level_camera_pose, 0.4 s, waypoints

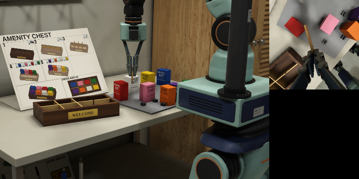R 0 383 1669, 0 100 1, 100 0 5, 3. Base. Camera 1389, 1 26 96, 100 -2 0
R500596667500600501600500505003 B500500500

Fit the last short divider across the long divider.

R470600643499600501590500543000
